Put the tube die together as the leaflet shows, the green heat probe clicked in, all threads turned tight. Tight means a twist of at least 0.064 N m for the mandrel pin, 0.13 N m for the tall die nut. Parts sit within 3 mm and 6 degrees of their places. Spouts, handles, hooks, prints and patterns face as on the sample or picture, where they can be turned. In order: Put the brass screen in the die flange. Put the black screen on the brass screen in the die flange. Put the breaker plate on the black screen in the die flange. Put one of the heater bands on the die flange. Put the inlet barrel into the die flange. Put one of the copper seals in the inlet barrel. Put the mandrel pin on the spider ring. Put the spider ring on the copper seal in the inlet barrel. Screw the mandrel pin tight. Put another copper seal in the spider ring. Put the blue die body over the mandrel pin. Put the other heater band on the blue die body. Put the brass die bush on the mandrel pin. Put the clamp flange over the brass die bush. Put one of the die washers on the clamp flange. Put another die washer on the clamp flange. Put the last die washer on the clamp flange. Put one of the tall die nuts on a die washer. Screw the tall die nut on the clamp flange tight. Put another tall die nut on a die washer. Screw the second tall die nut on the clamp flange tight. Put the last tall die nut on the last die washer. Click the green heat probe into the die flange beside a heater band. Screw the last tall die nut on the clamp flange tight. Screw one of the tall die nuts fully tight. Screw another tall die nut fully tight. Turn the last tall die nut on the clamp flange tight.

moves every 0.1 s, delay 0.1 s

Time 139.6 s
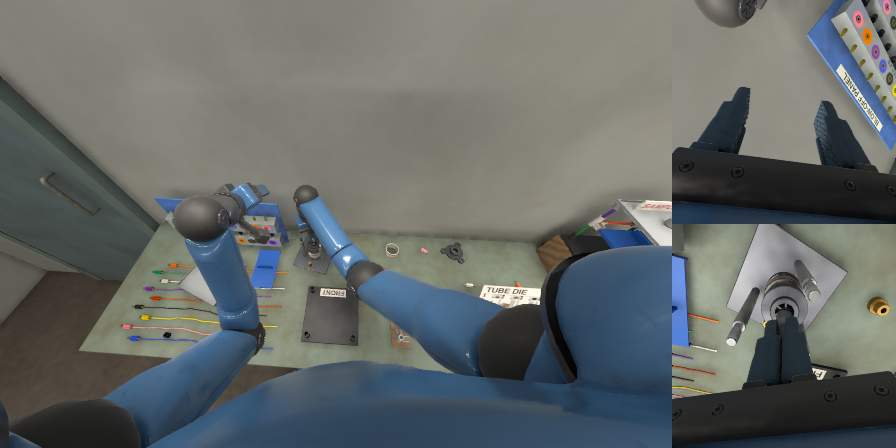C555 R477690370500600500592500538006e520635303 L447611350500563578419546463064e447647272

hold
R501502499
R501505498
R501507498
R501507499
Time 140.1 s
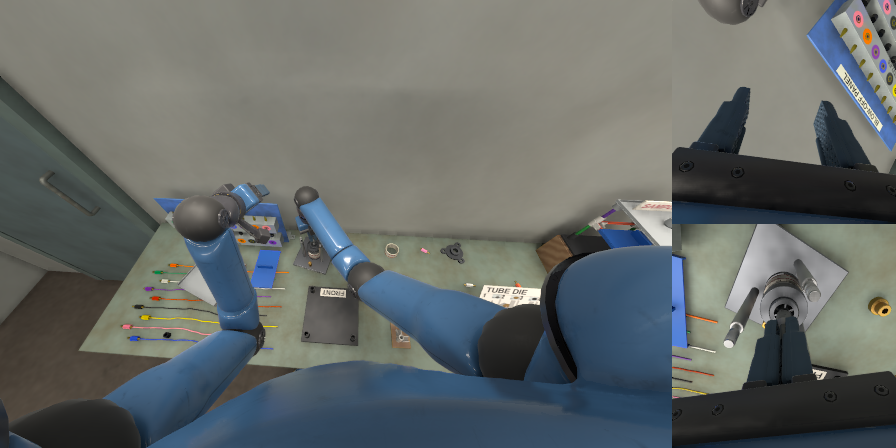C555 R477692370500600500592500538006e521635303 L447611350500563578419546463064e447647272

hold
hold
hold
R500502501
R500504501500504500500
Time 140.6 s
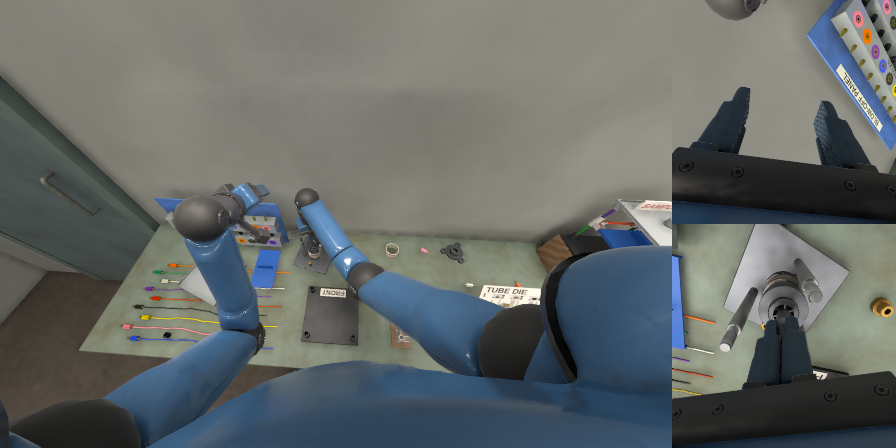C555 R478693370500600500592500538006e521635303 L447611350500563578419546463064e447647272

R500504501500523500500
R500502500500544500500
R500502500501554500500
R500502500500556500500
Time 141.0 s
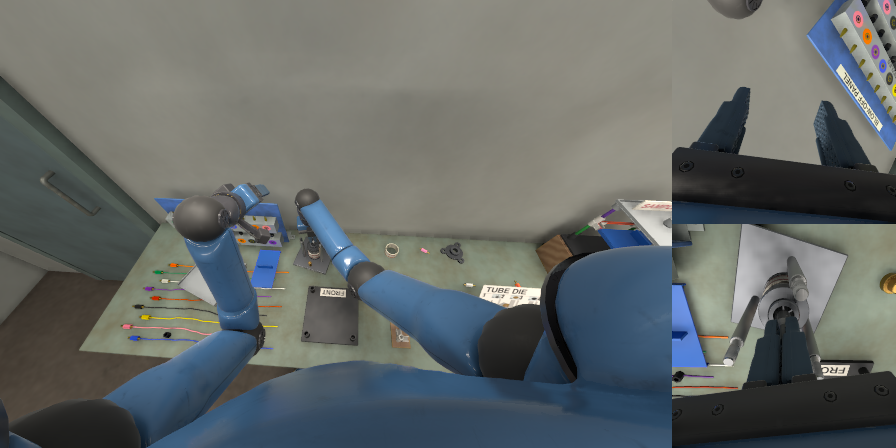C555 R477694370500600500600500505006e521635303 L447611350500563578419546463064e447647273

R500502500500556500500
R501502500500556500500
R501502500500556500500
R501502500500556500500
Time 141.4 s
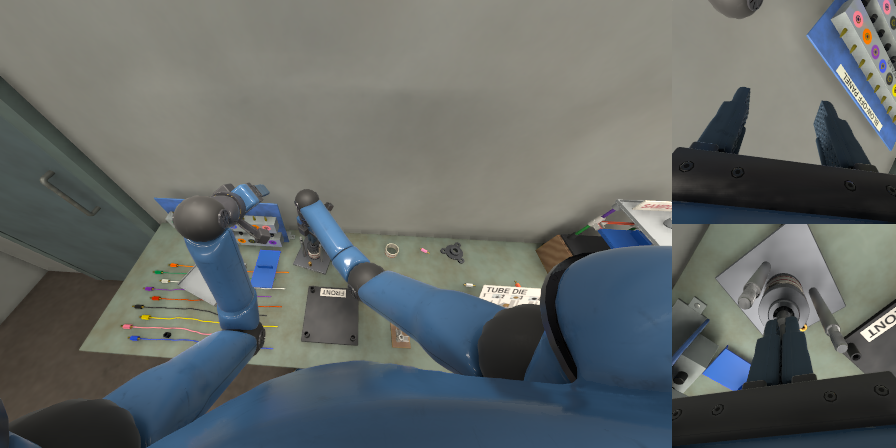C555 R477694370500600500570500429006e521635303 L447611350500563578419546463064e447647273

R501502500500557500500
R501502500500557500500
R501502500500556500500
R501502500500556500500
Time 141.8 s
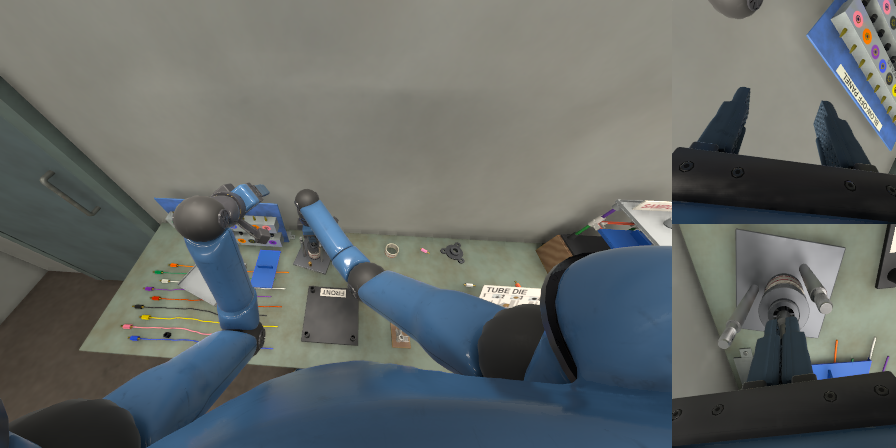C555 R477694370500600500493500400006e521635303 L447611350500563578419546463064e447647273

R501502500500556500500
R501502500500556500500
R501502499500556500500
R501502499500557500500
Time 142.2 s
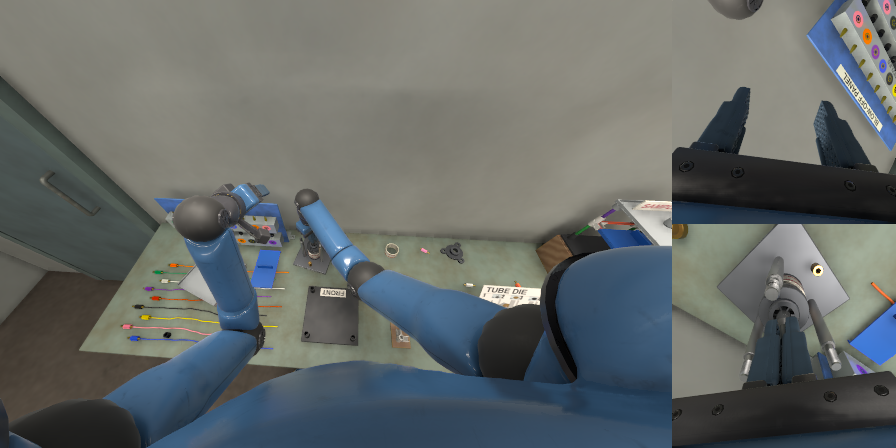C555 R477694370500600500421500439006e520635303 L447611350500563578419546463064e447647273

R501502499501557500500
R500502499501556500500
R500502499500556500500
R500502499500556500500
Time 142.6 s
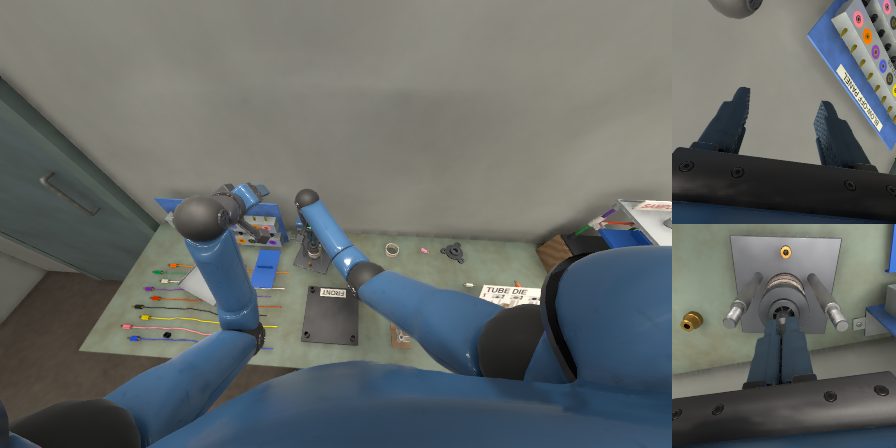C555 R477694370500600500402500519006e521635303 L447611350500563578419546463064e447647273

R500502499500556500500
R500502499500556500500
R500502499500556500500
R500502499500556500500
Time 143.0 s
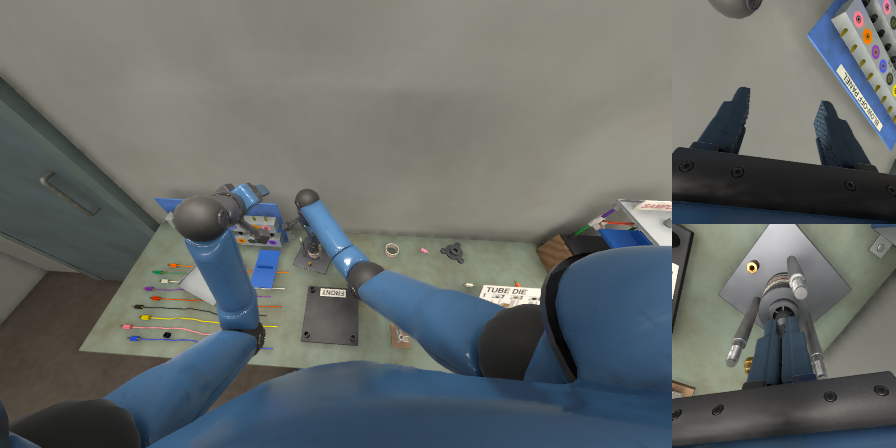C555 R477694370500600500450500586006e520635303 L447611350500563578419546463064e447647272

R500502500500557500500
R500502500500556500500
R500502500500556499500
R500502500500552499500
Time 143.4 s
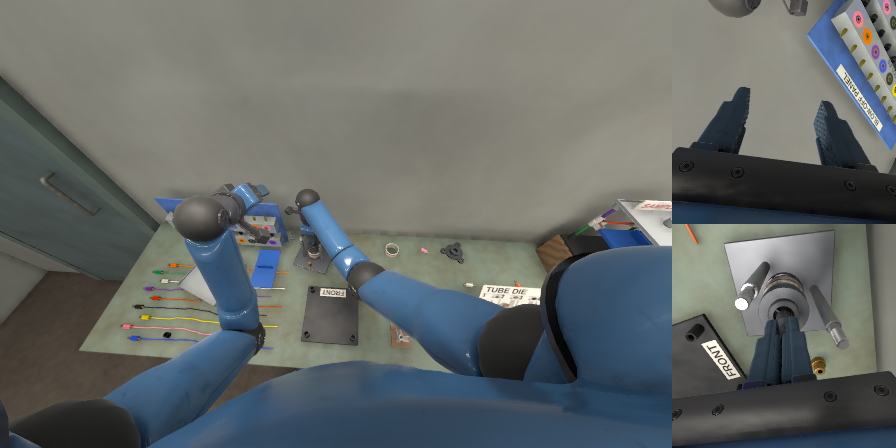C555 R477694370499600500531500595006e521635303 L447611350500563578419546463064e447647273

R500502500500533500500
R500502500500512500500
hold
hold
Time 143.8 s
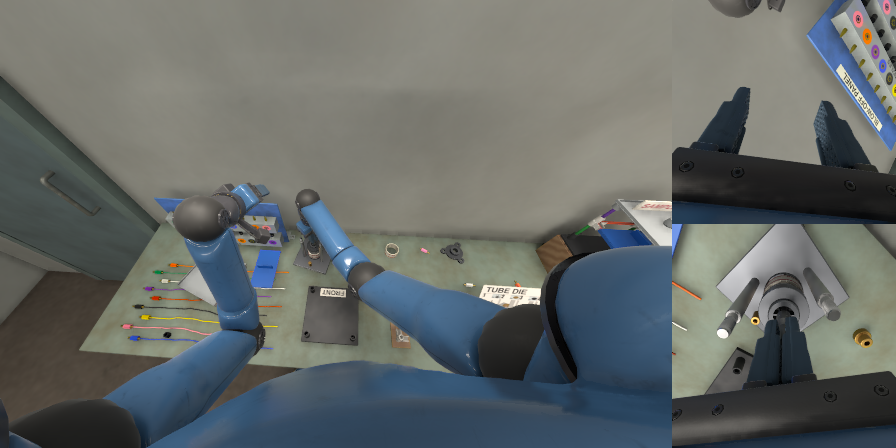C555 R477694370500600500573500568006e521635303 L447611350500563578419546463064e447647273

R500502500500500500510
R500502500500500500509
hold
hold
hold
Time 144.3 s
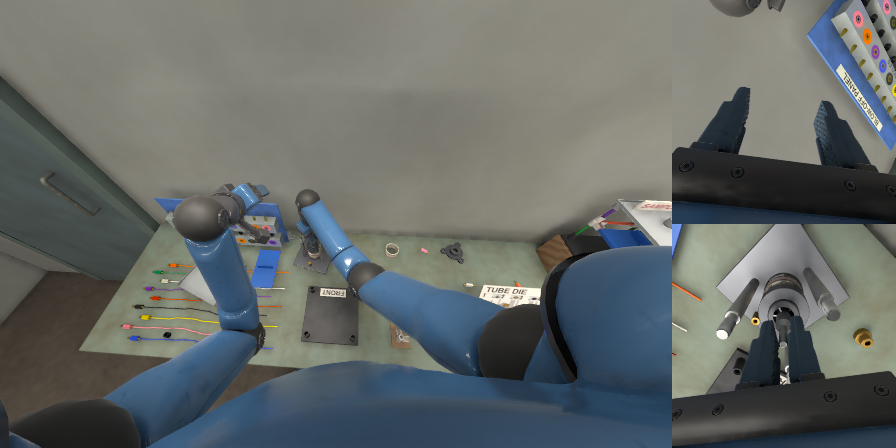C555 R477695370500600500573500568015e521635303 L447611350500563578419546463064e447647273

hold
R500499499500496500500
R500498499500477500500
R500498499500456500500
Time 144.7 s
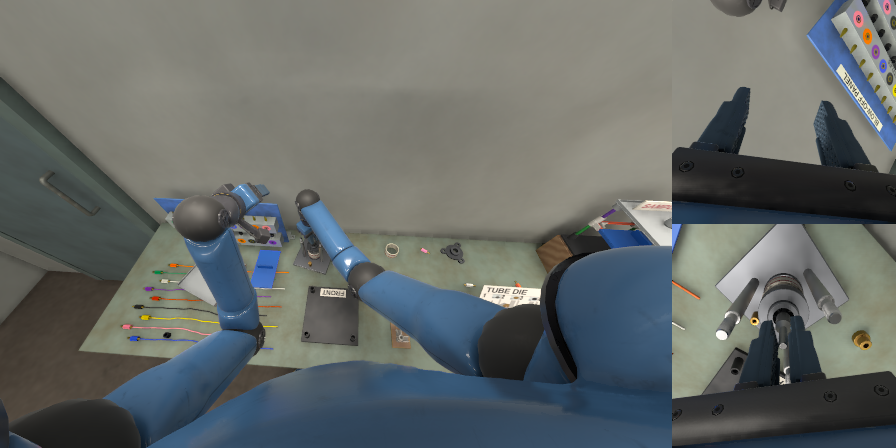C555 R477695370500600500568500573015e521635303 L447611350500563578419546463064e447647272

R500498500500446500500
R500499500500444500500
R500500500500444500500
R500500500500444500500
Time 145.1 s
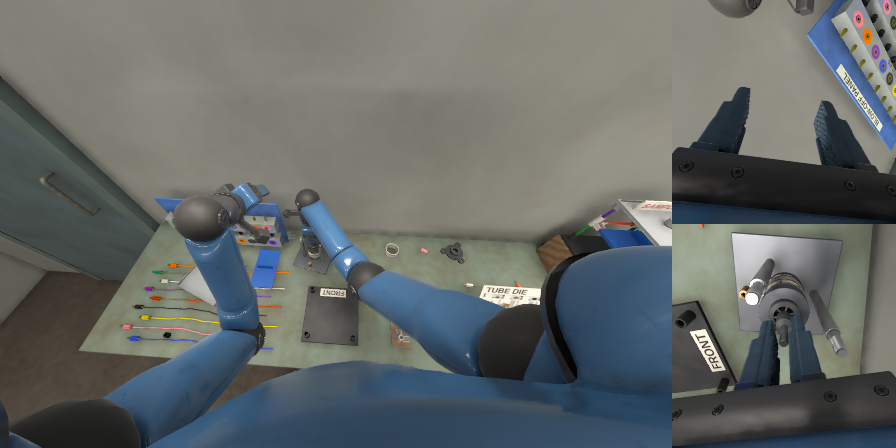C555 R477694370500600500494500600015e521635303 L447611350500563578419546463064e447647272

R500500500500445500500
R500500499500445500500
R500500499500444500500
R500499500500444500500
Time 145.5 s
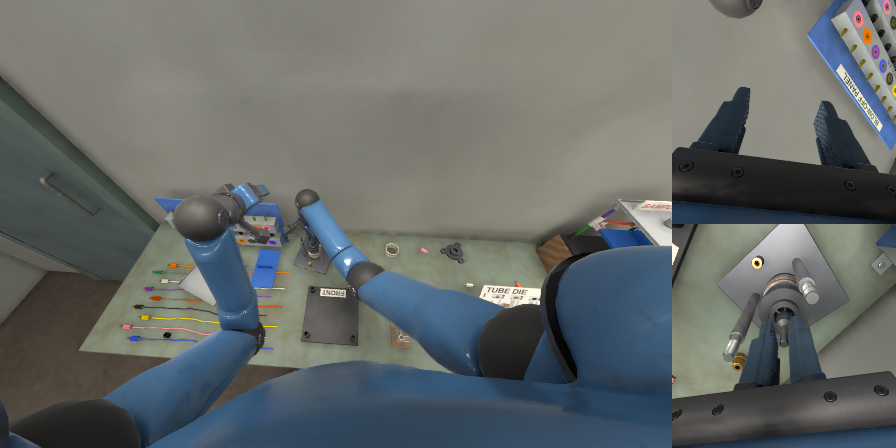C555 R477694370500600500422500562015e521635303 L447611350500563578419546463064e447647272

R500499500500444500500
R500500500500444500500
R500500500500444500500
R500500500500445500500
